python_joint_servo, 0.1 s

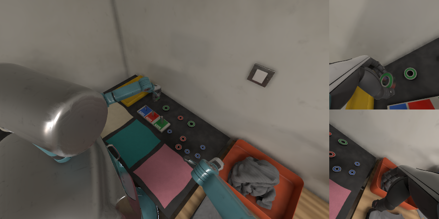R joints 101 43 -119 120 -140 64 -84, 470 -170 177, 0 0 -100, 100 0 0, 60, tips 15 9 124, 21 84 125, 4 84 125. L joints 29 41 -18 92 18 -78 47, 538 421 128, 0 1 -100, -85 -53 0, 44, tips 15 -17 124, 21 -75 126, 4 -76 125. Torso joints 378. Base. Camera 156 -252 903, 36 54 -76, 84 -55 1
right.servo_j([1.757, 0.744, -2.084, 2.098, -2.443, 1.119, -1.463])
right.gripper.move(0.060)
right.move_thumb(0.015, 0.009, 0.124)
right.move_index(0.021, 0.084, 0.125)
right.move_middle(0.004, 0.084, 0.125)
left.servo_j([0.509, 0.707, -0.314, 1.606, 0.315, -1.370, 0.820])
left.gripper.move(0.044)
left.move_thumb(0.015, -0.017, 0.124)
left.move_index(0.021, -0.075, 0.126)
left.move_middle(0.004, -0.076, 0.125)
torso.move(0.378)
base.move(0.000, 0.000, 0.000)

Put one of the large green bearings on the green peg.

left.servo_j([0.480, 0.685, -0.335, 1.703, 0.301, -1.413, 0.840])
left.gripper.move(0.029)
left.move_thumb(0.017, -0.039, 0.119)
left.move_index(0.021, -0.060, 0.123)
left.move_middle(0.005, -0.068, 0.123)
